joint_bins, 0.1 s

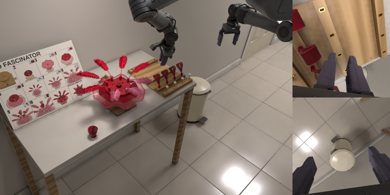R joints 16 -4 -14 73 4 -90 11, 510 -126 962, 0 0 -100, 0 100 0, 94. L joints 30 55 -72 95 -37 -41 14, 413 317 925, 29 4 -96, 96 0 29, 22. Torso joints 679. Base. Camera -804 737 1703, 75 -21 -63, -23 -97 5

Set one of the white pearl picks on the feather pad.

128 128 128 128 128 128 128 255 123 133 129 136 120 130 138 61 128 128 128 128
